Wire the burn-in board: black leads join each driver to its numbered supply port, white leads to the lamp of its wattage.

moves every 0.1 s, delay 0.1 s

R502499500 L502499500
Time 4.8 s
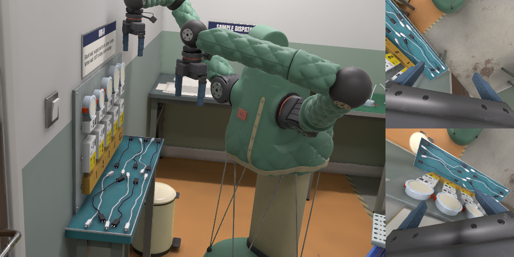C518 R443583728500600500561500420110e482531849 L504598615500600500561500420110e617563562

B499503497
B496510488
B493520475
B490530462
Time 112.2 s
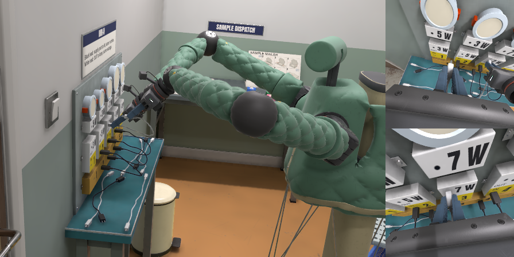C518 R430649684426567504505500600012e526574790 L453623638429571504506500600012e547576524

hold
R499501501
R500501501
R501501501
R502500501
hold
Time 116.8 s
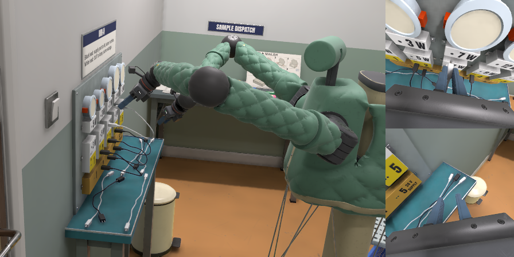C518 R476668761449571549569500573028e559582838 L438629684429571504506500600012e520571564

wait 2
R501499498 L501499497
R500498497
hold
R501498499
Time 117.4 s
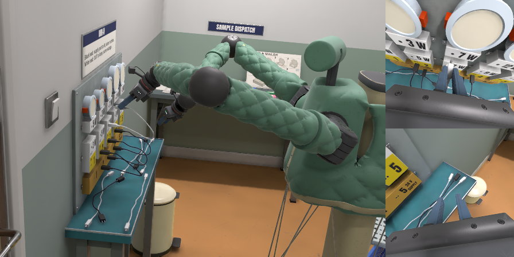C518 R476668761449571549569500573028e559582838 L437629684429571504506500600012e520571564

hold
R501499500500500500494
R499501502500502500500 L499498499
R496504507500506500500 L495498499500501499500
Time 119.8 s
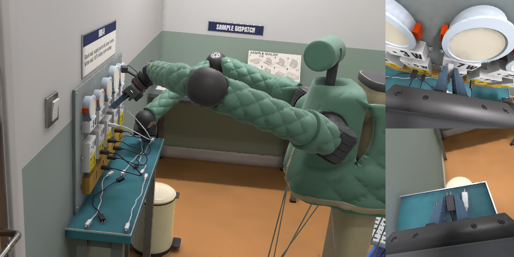C518 R457703794501571571600500499022e542604829 L431629684430571504506500600012e519572566

hold
R501498499
hold
hold
R501498499500500500478 L502499499500500499516
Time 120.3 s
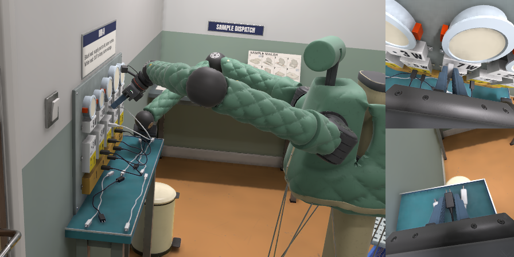C518 R457703793501571571600500499022e541604828 L431629684430571504506500600012e519572566

hold
hold
hold
hold
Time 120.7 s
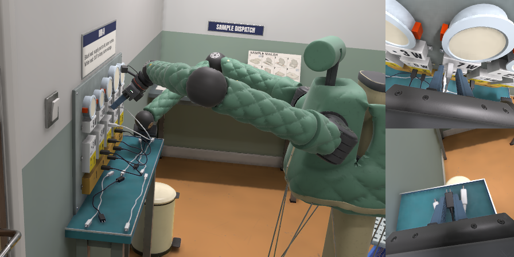C518 R457703793501571571600500499017e541604828 L431629684430572504506500600028e519572566

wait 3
L502498499
L504495498
L508492498
L513486498
L518482499
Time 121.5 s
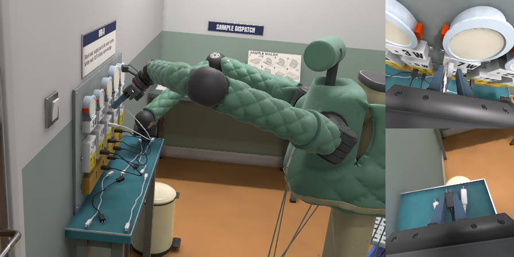C518 R457703793501571571600500499017e541604828 L432628684430572504506500600028e519571566

L516482499
L512488499
L507493499
L503497498
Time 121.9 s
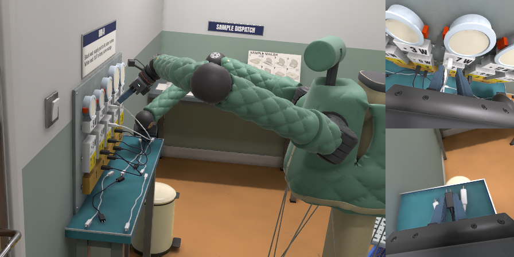C518 R457703793501571571600500499017e541604828 L438622684430572504506500600028e521568564

hold
hold
L501498499500500501481
hold
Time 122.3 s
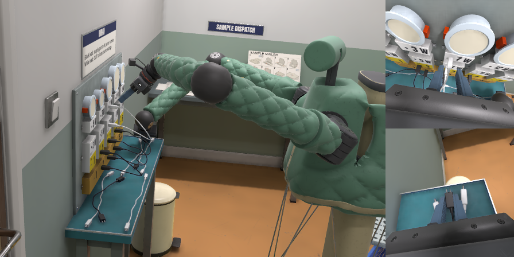C518 R457703793501571571600500499017e541604828 L438622684430572504506500600028e522568564

L501499499500500500500
L501499499
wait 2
L502498499
L507498499503497500500
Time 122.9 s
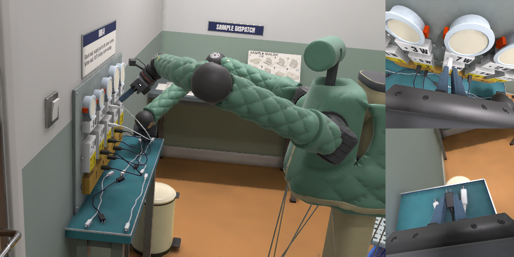C518 R457703793501571571600500499017e541604828 L438622684430571504506500600008e522568564

L515498500506494500500
L529498502512488500500e499503499
L542499504518482499500e500503497
L552501507524476499500e498507498
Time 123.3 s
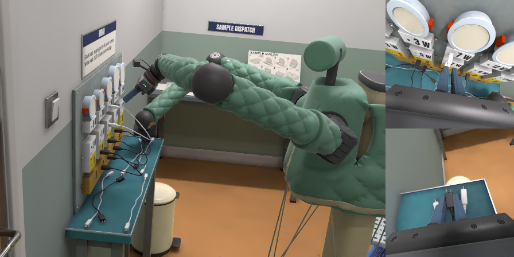C518 R457703793501571571600500499017e541604828 L444622684430571504497491600008e522568562

L557505510528472498500e494512501
L555511514529471498500e489515508
L552517518529470498500e484518515
L546524523530469498500e479523522
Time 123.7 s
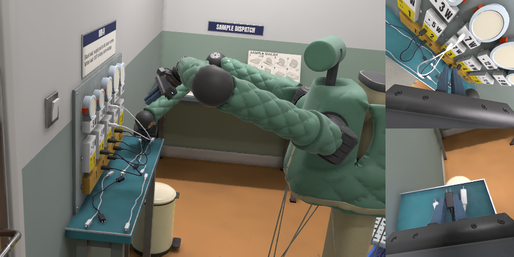C518 R457703793501571571600500499017e541604828 L466624688430571505463458582008e522569561

L540527525530469498500
R501495499 L534532527530470498500
R501490499 L530535528530470499500
R502482499500498500500e500492498 L525537529529470499500
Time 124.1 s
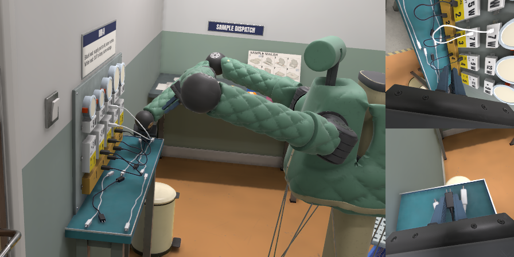C518 R457703793501571571600500499017e541604828 L482635698430571504434433535008e513579572

R505474498500496500500 L522538531530470498500
R510466496500492500500 L516538530530470499500e478552536
R514459494500489500500 L513539529530469499500e481555536
R519455492501484500500 L510538528530469499500
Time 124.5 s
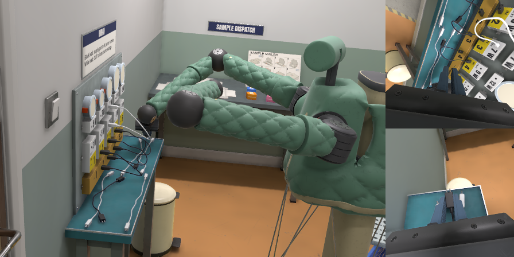C518 R458694792496571570600500505017e545598831 L491651711430571504430432477008e504597587

R522454490501480500500 L507536525530470499500
R524454488500477500500e530479520 L503534522531470499500
R524455487500477500500e532479520 L500531519530471499500
R523453484500476500500 L497527516530471499500
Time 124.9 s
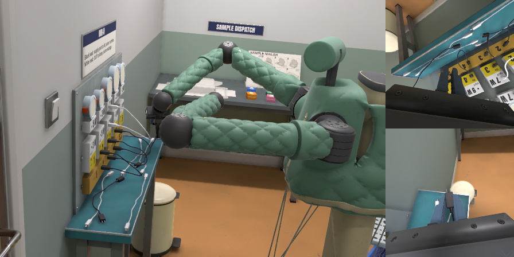C518 R466676789477571567595500532017e557589839 L494667722430571504451455425008e499621599

R520452481500476500500 L493523512528472499500
R514451478500476500500 L488517509524476499500e504545506
R510451475500476500500 L483513506518482500500
R506452471500476499500e519486507 L480507503511490500500
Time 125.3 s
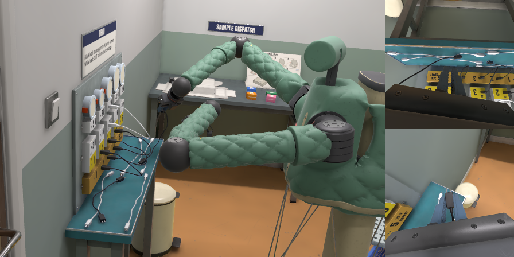C518 R474657782456571556579501561017e572582847 L491677728430571504484490402008e500643604

R503453468500476500500e515486503 L480504501505496500500
R498459463500477500500 L484499500
R493467459500478500500 L491499500
R486476456500480500500 L497498500
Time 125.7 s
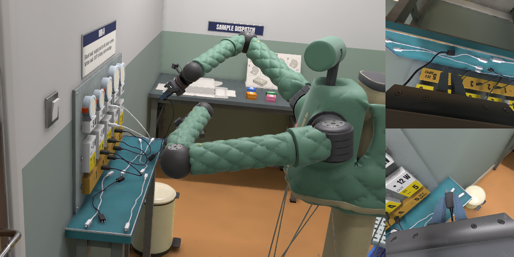C518 R475639769441571538554500584017e579576849 L483679729430571504494500400008e500647603

R480483452500481500500e478490483
R477489449500481500500e473490478 L502499499
R477489447500482501500e471491476
R480487452499484501500e474494478 L503498499
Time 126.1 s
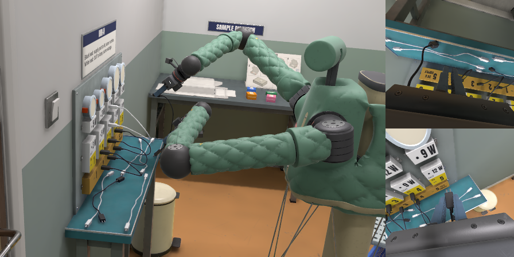C518 R467632750433571521529499596017e572571842 L482679729430571504494500400008e500647603

R483483459499486500500e479494481
R489476470499489500500e487493486
R494469479500493500500 L503497499
R500462488500496501500 L504493499
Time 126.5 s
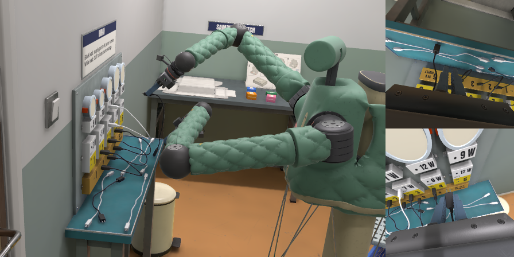C518 R459626734430571507509500600017e565567835 L483679729430571504494500400008e500647603

R503459494 L505489499
R505462498e505490497 L505484499
R504469499e503491496 L506482499
R503478499e501494497 L505484499
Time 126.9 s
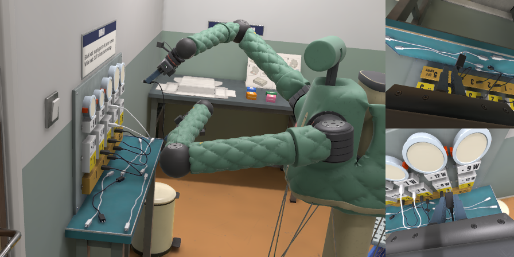C518 R460611731429571504506500600017e568561833 L484676729430571504494500400008e500645603

R502485499 L504488499
R501492499 L502494499
hold
hold
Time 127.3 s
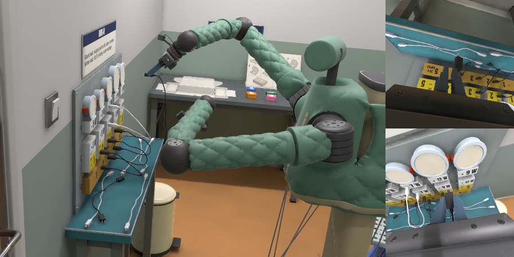C518 R460604731429571504506500600017e569559833 L485671729430571505493500400008e500643604

hold
hold
hold
hold
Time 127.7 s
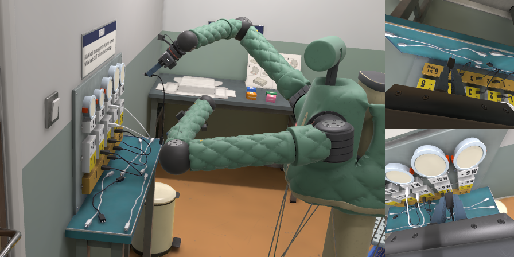C518 R460604731429571504506500600017e569559833 L485671729430571504494500400008e500643604

hold
hold
hold
hold
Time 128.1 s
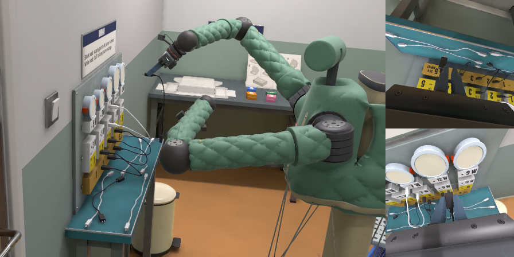C518 R460604731429571504506500600017e569559833 L485671729430571504494500400008e500643604

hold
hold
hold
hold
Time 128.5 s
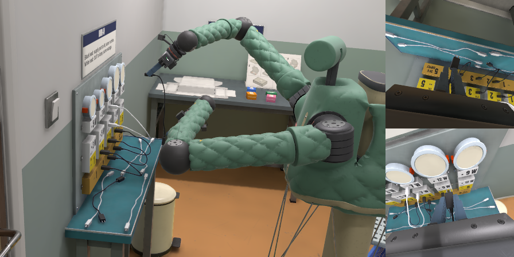C518 R460604731429571504506500600017e569559833 L485671729430571504494500400008e500643604

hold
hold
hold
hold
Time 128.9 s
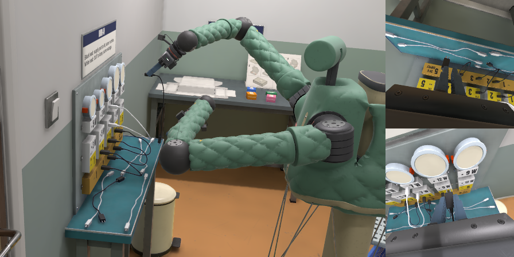C518 R460604731429571504506500600017e569559833 L485671729430571504494500400008e500643604

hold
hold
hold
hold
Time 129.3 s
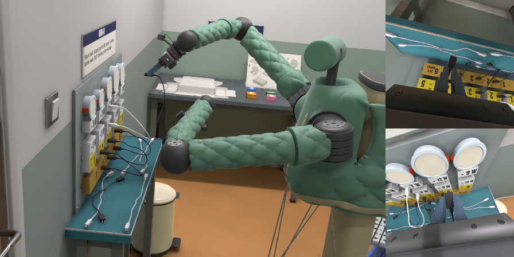C518 R460604731429571504506500600017e569559833 L485671729430571504494500400008e500643604

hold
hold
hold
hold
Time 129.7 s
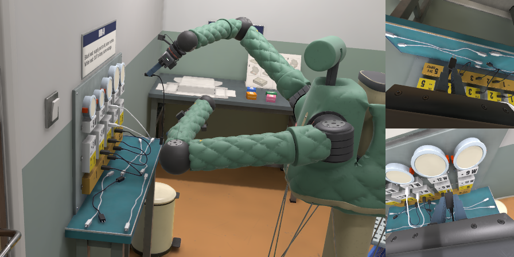C518 R460604731429571504506500600017e569559833 L485671729430571504494500400008e500643604

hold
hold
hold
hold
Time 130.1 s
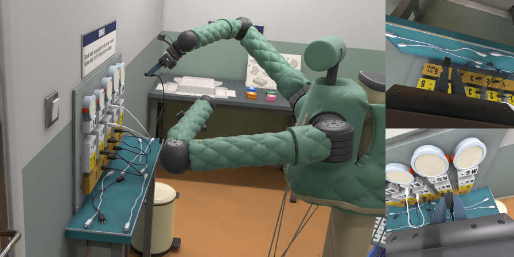C518 R460604731429571504506500600017e569559833 L485671729430571504494500400008e500643604

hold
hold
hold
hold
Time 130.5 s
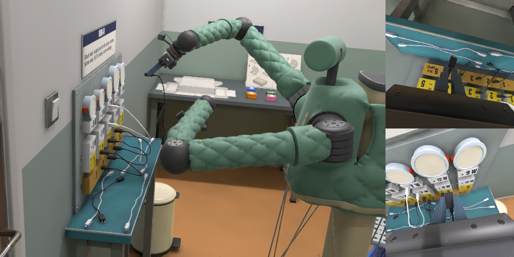C518 R460604731429571504506500600017e569559833 L485671729430571504494500400008e500643604

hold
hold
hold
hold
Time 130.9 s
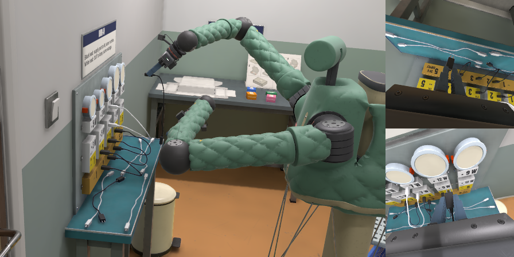C518 R460604731429571504506500600017e569559833 L485671729430571504494500400008e500643604

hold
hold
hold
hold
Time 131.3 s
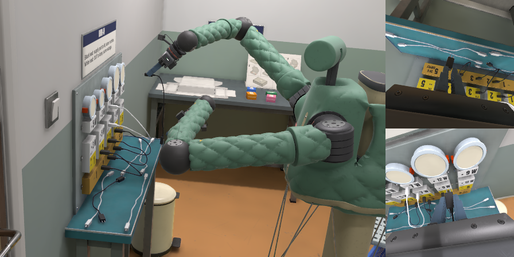C518 R460604731429571504506500600017e569559833 L485671729430571504494500400008e500643604

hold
L500499499500499500533
L500501499
L499504499
